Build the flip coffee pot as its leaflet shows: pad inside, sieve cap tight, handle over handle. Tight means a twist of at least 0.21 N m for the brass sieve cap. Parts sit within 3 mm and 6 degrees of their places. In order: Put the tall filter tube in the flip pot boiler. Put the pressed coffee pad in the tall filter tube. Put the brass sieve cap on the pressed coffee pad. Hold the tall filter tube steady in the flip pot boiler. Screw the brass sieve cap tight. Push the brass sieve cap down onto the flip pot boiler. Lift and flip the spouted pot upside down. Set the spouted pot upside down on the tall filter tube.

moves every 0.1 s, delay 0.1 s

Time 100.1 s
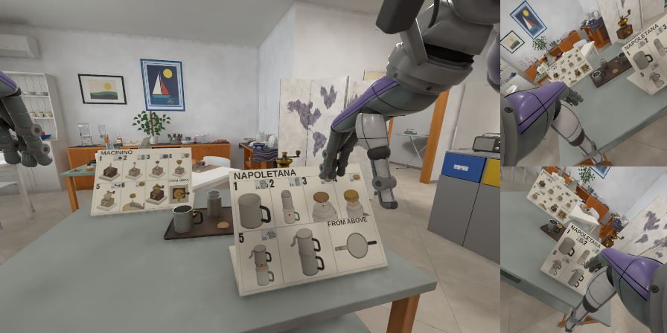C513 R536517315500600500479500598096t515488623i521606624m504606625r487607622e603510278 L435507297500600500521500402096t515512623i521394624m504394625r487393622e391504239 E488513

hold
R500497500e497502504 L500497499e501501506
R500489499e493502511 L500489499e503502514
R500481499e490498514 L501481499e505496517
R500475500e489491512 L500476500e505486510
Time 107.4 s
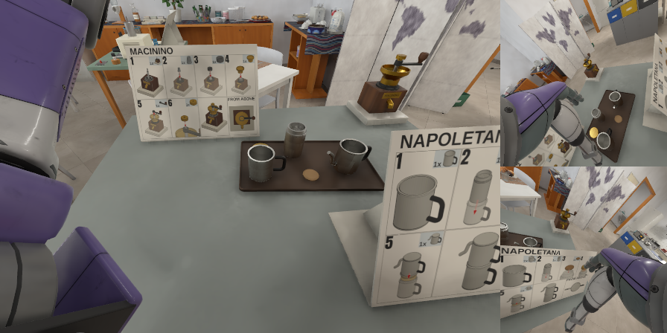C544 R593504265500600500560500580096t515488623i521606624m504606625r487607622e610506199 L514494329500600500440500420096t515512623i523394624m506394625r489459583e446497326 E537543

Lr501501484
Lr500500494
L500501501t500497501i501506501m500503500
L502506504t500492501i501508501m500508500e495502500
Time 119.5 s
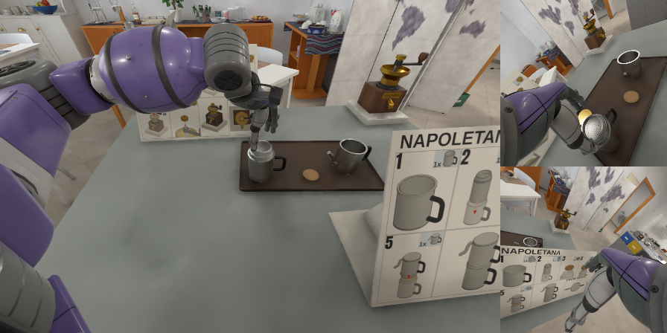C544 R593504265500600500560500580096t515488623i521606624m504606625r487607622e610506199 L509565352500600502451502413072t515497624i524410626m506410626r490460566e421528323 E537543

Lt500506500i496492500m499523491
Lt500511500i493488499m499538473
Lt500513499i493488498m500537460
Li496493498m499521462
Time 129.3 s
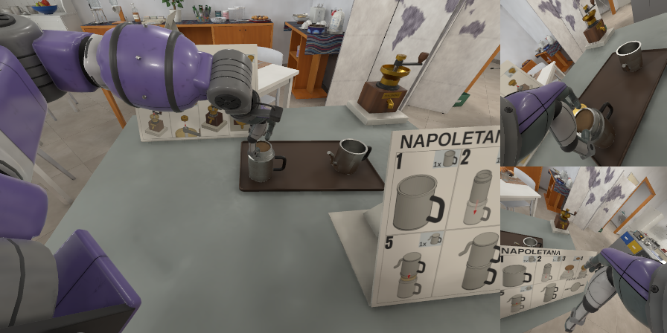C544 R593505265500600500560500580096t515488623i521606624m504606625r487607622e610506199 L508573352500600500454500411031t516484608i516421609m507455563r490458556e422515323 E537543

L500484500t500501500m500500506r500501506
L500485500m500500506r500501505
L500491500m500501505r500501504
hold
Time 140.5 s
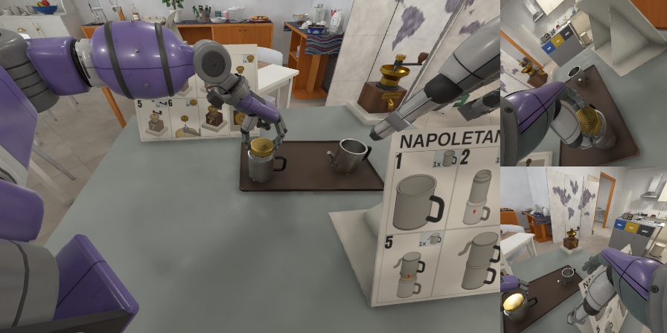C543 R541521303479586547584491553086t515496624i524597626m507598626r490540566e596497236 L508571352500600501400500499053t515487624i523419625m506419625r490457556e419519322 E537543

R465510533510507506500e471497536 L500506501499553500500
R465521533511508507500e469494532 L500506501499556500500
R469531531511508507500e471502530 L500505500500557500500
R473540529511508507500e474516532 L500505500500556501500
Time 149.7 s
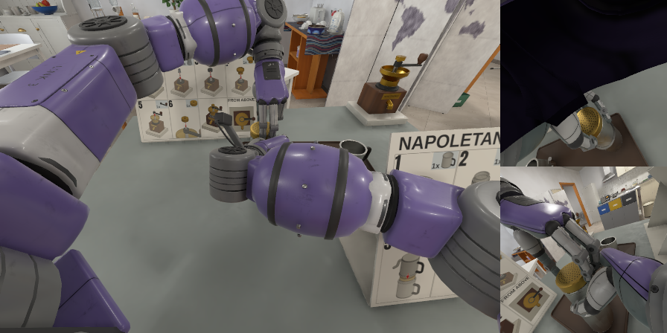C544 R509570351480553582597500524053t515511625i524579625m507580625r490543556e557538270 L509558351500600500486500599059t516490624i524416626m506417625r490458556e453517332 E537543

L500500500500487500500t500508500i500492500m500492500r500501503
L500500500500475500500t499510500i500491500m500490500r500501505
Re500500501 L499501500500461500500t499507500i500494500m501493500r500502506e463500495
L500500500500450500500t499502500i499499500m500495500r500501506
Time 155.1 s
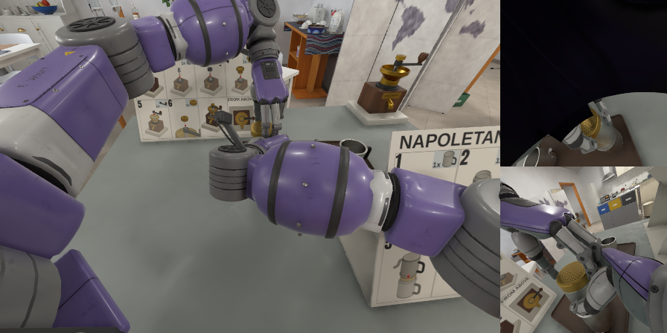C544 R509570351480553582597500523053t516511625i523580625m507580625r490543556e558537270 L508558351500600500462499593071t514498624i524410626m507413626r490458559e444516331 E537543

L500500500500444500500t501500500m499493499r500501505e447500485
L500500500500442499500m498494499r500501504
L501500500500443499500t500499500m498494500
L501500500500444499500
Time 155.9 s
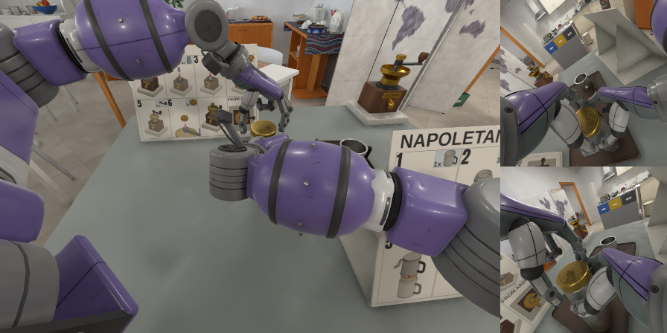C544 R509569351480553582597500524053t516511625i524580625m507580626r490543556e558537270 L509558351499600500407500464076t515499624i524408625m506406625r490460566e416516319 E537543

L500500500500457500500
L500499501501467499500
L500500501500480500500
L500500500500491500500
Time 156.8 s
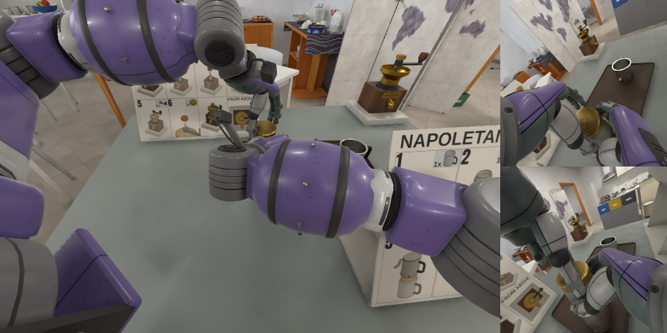C544 R509569351480553582597500524053t516511625i524580625m507580626r490543556e558537270 L509557351500600500442500419075t514498624i524408626m506408625r490460566e419514321 E537543

L501500500t500495500i500504500m500505500
Lt500495500i500504500m500505500
Lt500495500i500504500m500505500
L500500499t500496500i500504500m500505500
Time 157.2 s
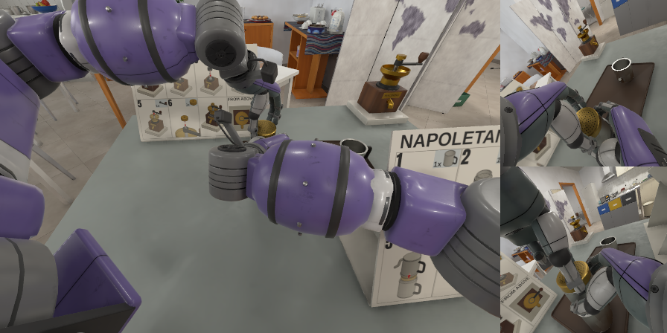C544 R509569351480553582597500523053t516511625i524580625m507580626r490543556e558537270 L509557351500600500442500419061t515490624i524414626m506416625r490460566e419514321 E537543

L500500499500501500500t500496500i500505500m500505500
L500500500500505500500t500501500i500505500m501500500
L500500500500515500500i500505500
L500500500500527500500t500492500i500502500m500503500e492503495
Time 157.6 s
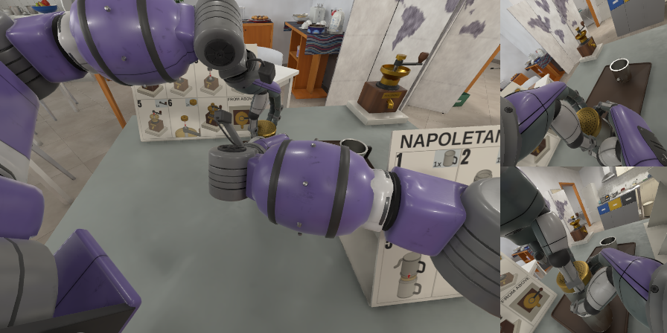C544 R509569351480553582597500523053t516511625i524580625m507580626r490543556e557537270 L509557351500600500438500422058t515491624i524418626m506417625r490460566e419514321 E537543

L500500500500538500500t501476497i499508499m500511498r500500498
L500500500500544500500t502464492i499515498m499517496r500500497
L500500501500544500500t502462490i499518497m500518495
L500500501500538499500t502462490i499520497m500520495r500500497
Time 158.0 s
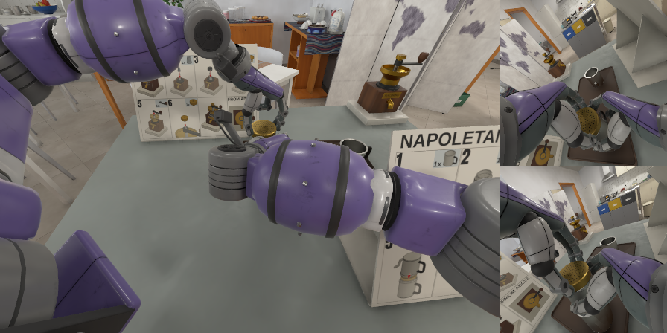C544 R509569351480553582597500523053t516511625i524580626m507580626r490543556e558537270 L509558351499600500406500466053t516487624i524419625m506418625r490460563e416516320 E537543

L501500500500533499500m500521495r500500497
L501499500500529499500e513497507
L501499500499526500500m499520495r500500497
L501500500499525500500
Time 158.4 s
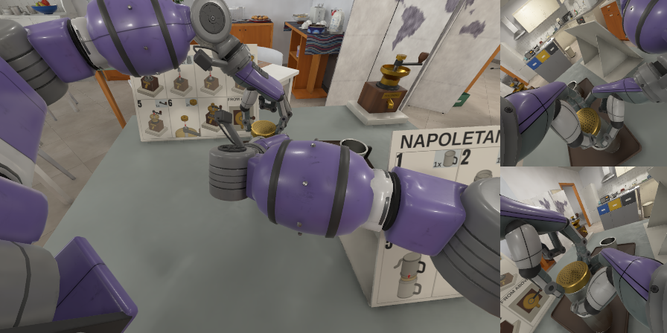C544 R509569351480553583597500523053t515511625i524580626m507580626r490543556e558537270 L509558351500600500401500515053t516488625i524420626m506419625r490460560e421516323 E537543

L501501499500524500500i498518497r500499497
L501500499500523500500
L501500499500519500500t498461489m500518495
L501500499499513499500r500499499
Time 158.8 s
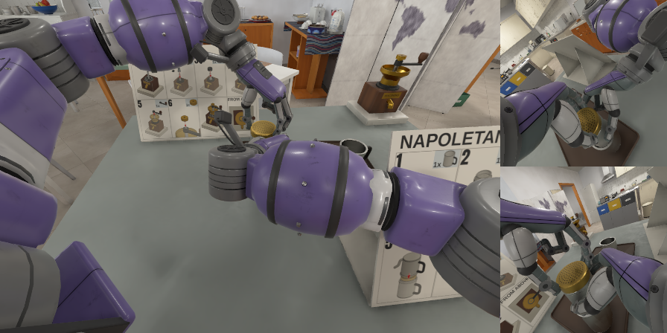C544 R509570351481553583597500523053t515511625i524580626m507580625r490543556e557537270 L509558351499600501410499544053t519488625i523420626m505420625r490459557e427517326 E537543

L501500498499507499500
hold
Lt495461490m501518495r499499499
hold
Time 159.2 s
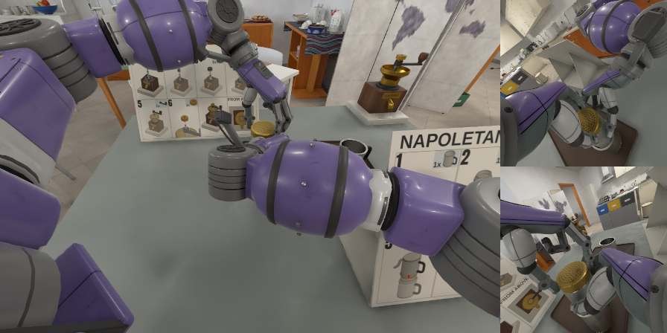C544 R509570351481553583597500522053t516511625i524580626m507580625r490543556e557537270 L509558351500600500413500549053t519488625i523420626m505420625r490458556e429517326 E537543

Rt502532493i498484497m499485496
Rt501512499i499494500m500494499
Rt500499500i500501500m501500500 Lt495461489
Rt500499500m501501500
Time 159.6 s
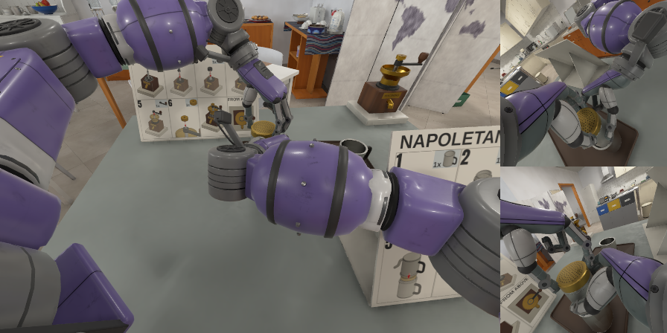C544 R509570351481553583597500523055t516511625i523581626m507582625r490543556e557537270 L509558351500600500413500549053t515488624i524420626m506419626r489457555e429517326 E537543

Rt499498500i501502500m500501500 L500500499500501500500
R500499499t499498500i500502500m500501500
R501497496t500495500i500504500m500503500r500500501 Lt505462490i498517497m499521494
R503491486t500492500i500510500m500509500r500499505 Lt507462490
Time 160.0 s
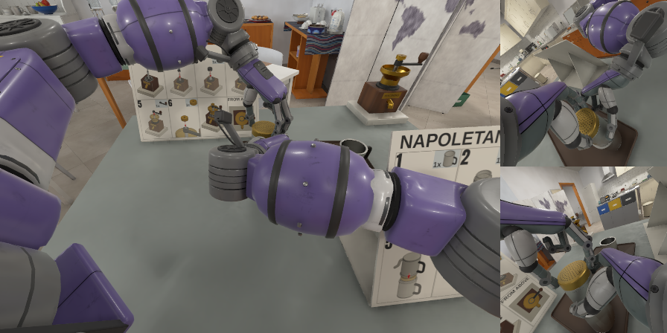C544 R509569351480553582597500523061t515508625i524584626m507585626r490543556e558537270 L509558351500600500413500550052t508487624i525421626m507418626r489457555e429517326 E537543

R506484475t500489499i500516499m499516499r500497506 Lt509462490
R508480469i500511499m499512499r500498507e519494494 L500503500
R509479469t500495500i500503500m500504500r500499505 L500507501
R506485478t500499500i500498500m500498500 L500516501e500502500
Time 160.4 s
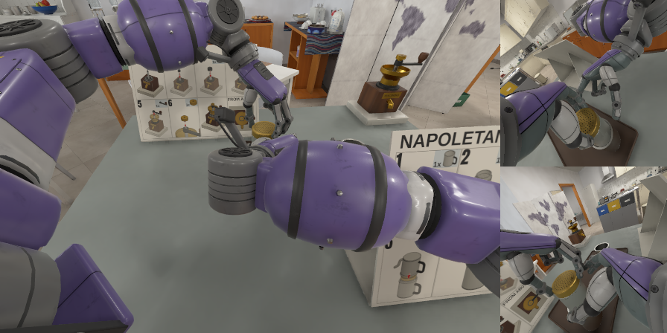C544 R511563340480553582597500524086t515498624i524599625m506599625r490540563e563534268 L509558351500600500413500550053t512487624i525421626m507418626r489457555e429517326 E537543

R504492488r500500502 L500524502
R502497496 L500527501t507461490
L500526501
L500519501
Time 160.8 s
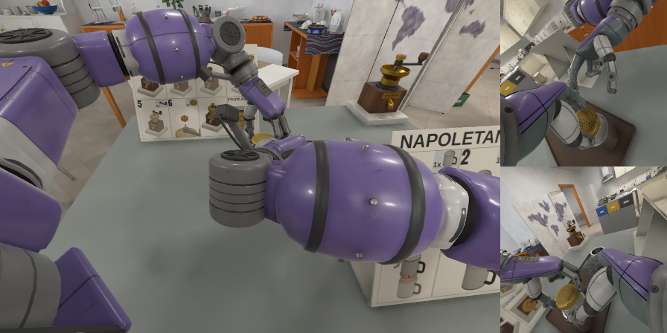C544 R513559335480553582597500524084t515497624i524597625m506597625r490540566e567533267 L509569351500600500413500550053t514487624i525421626m507419626r489457555e429520327 E537543

R500500500 L499511501
L500504500
hold
hold
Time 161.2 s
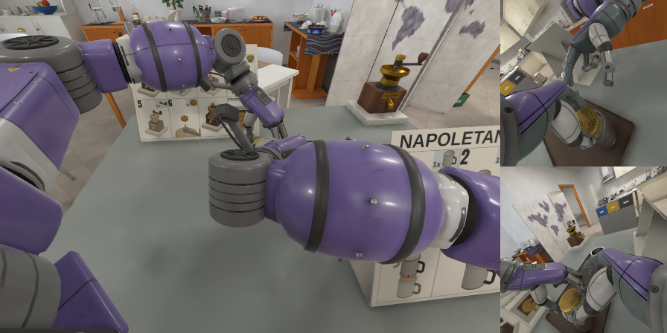C544 R513559336480553582597500523084t515497624i524597625m506597625r490540566e567533267 L509572352500600500413500550053t514487624i524420626m507419626r489457555e429521327 E537543

hold
R505498493 L499502500t503478497i498510499m499511498
R511496485 Lt500498500i500501500m500501500
R519493475 Lt500501500i500499500m500499500
R524491470e527484486 L499501500t500501500i500499500m500499500
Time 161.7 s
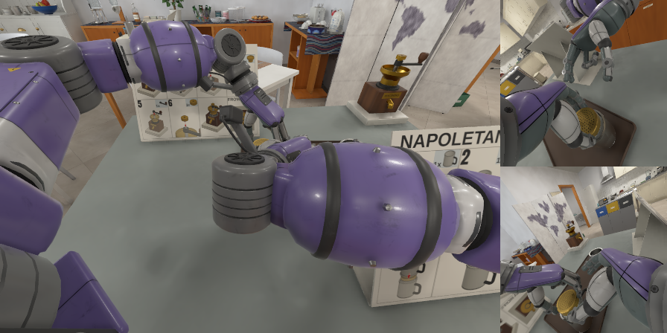C544 R516558331480553582597500524084t515497624i524597625m506597625r490540566e572532264 L509572352500600500413500550056t514489624i524419626m507418626r489457555e429521327 E537543

R521492473e524474487 L499499500t500501500i500498500m500498500
R515495480e514474491 L500495500t500502500i500498500m500498500
R507498490e505485496 L501486501499498500500t501508500i500493500m500493500r500501503
L504477501498494499500t501511500i500488500m500488500r501503506
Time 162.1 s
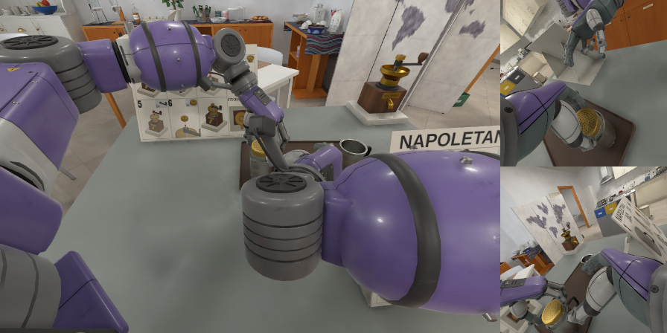C544 R523556322480553583597500524084t515497624i524597625m506597625r490540566e578525261 L509571352500600500413500550059t514490625i524417626m507416626r489457555e428521327 E537543

L513474503496487499500t501513500i499485500m500485500r501503507
L524476505493480498500i499491500m500491500r500501506e509490502
L536486508491475497500m500497499r500500504e516491505
L544494509490471496500r500500503e519493506
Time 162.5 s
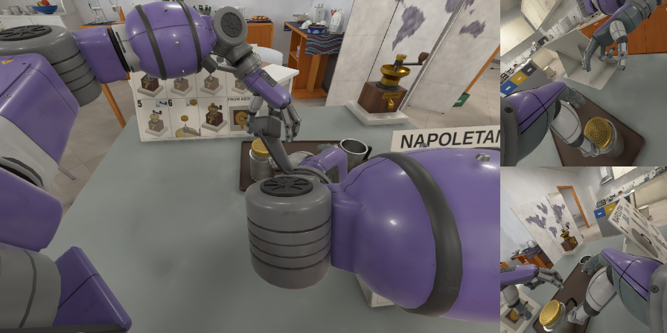C544 R524555321480553582597500523084t515497624i524597625m506597625r490540566e579523260 L514561352502600494406504534088t515504625i524402626m507401626r490460563e430518327 E537543

L547500510490470496500r500500502
L548501510489469496500t500499500
L548502509490469496500
L549501509490469496500
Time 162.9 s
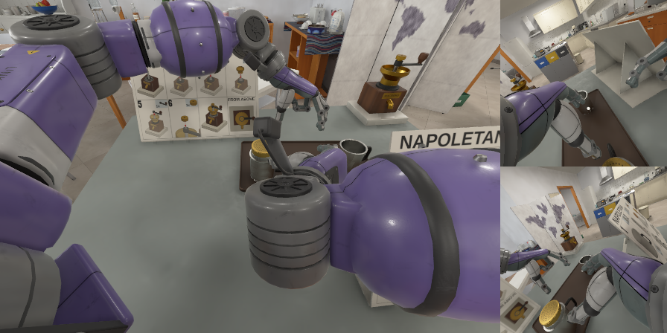C544 R524556321480553582597500523084t515497624i524597625m506597625r490540566e579523260 L533560356512598482401510491089t515505625i523402626m507401625r490460566e439516330 E537543

L549500509490469496500e533485503
L549501509490468496500e537481501
L544505508490469496500e537479498
L539510507490469496500e538480496
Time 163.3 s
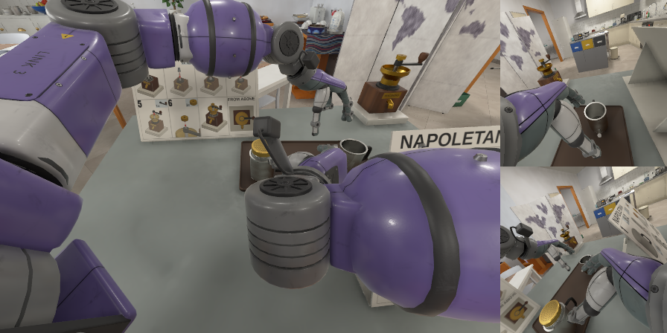C544 R524555321480553582597500523084t515497624i524597625m506597625r490540566e579523260 L556560360528593475418509443088t515504625i523402626m507401625r490460566e456508330 E537543

L528520506491470497500e532487496
L517528503491472497500e520499498
L507529501493478497500e511508501
R500500500 L502523500496485498500e505513503
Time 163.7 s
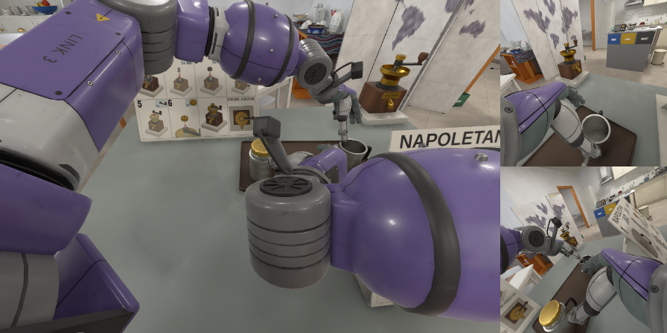C544 R523555321480553582597500523084t515497624i524597625m506597625r490540566e579523260 L567568362542588476448502415088t515504625i523402626m507401625r490460566e466507330 E537543

L500513500498492499500
hold
hold
hold
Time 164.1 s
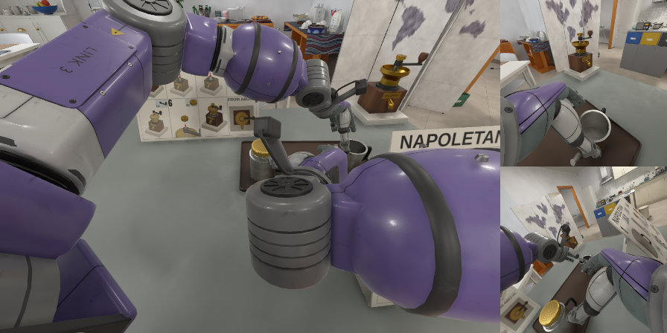C544 R524555321480553582597500523084t515497624i524597625m506597625r490540566e579523260 L568573362545586478457500410088t515504625i523402626m507401625r490460566e466510330 E537543

hold
L501503499t500496500i500504500m500505500
L503507498
L506512497t499496500m500505501
L508515496500499500500t499496500i500503500m500505501
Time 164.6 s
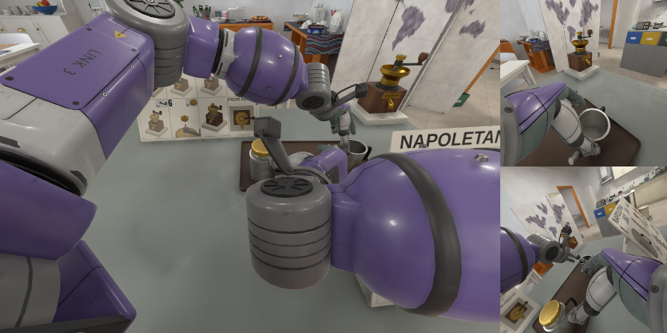C544 R524555321480553582597500523084t515497624i524597625m506597625r490540566e579523260 L569576361545587479457500410080t515500625i523406626m507406625r490460566e467511330 E537543

L508515496t500496500i500503500m500505500
L507513497t500496500i500503500m500504500
L504509498t500496500i500503500m500505500
L502504499t500496500i500503500m500505500
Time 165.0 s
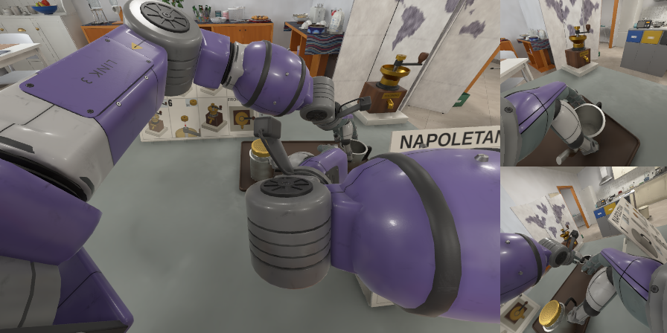C544 R524555321480553582597500523084t515497624i524597625m506597625r490540566e579523260 L572581360545587479458500409070t515496625i523409626m507412626r490460566e470514330 E537543

L501501500t500496500i500503500m500505500
Lt500496500i500503500m500505500
Lt500501500i500503500m500500499
Li500503500
Li500503500
Li500504500
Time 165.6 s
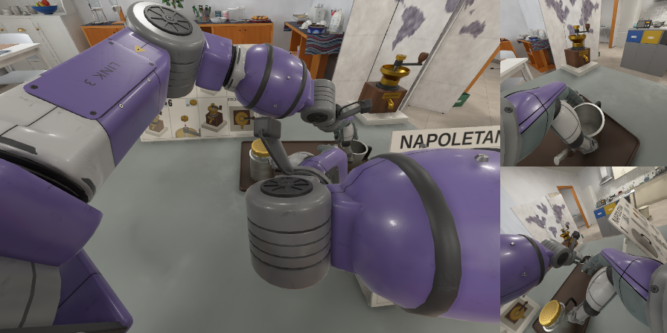C544 R524555321480553582597500523084t515497624i524597625m506597625r490540566e579523260 L572581360545587479458500409066t515495625i523416626m506414625r490460566e471515330 E537543

Li500499500
Lt501486500i500505500m500506500r500500499
Lt502472497i499512499m500513498r500500497
Lt502461493i499518498m499518497
R500498500t500498500i500501500m500501500 L500499500t502463493i499518498m499518496r500500497
R500491499499500501500i500502500m500502500e503487498 L500494500501501500500t502462492i499521497m499521496r500500497
